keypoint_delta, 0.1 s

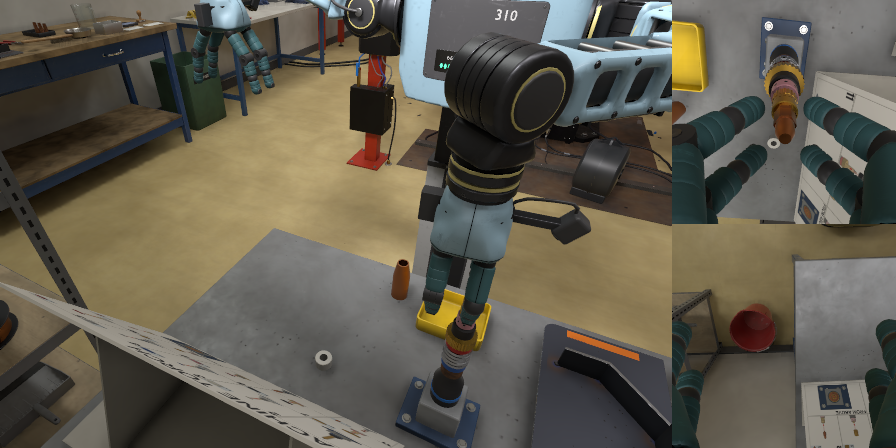R -185 207 724, 0 100 0, 88 0 -48, 112, tips 19 -66 131, 19 66 131, -19 66 131, -19 -66 131. L 126 313 297, 0 100 0, -38 0 -93, 23, tips 18 20 131, 19 -20 131, -19 -19 131, -19 20 131. Base. Camera 554, 0 59 81, 100 0 0

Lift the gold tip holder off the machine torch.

R500500500500500500500500500t500500500i500500500m500500500r500500500 L507500509483499521518499480t500500500i500500500m500499500r500500500 B500500500
